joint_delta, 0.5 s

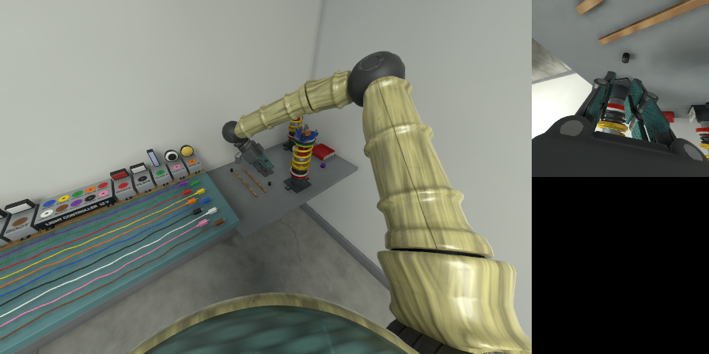R joints 116 18 49 92 107 95 -14, 753 -144 818, -15 -58 -80, 96 -26 1, 27. Torso joints 487. Base. Camera 133 -17 1342, 73 -14 -67, -19 -98 0

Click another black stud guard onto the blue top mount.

R495501499502496492503500 B500500500
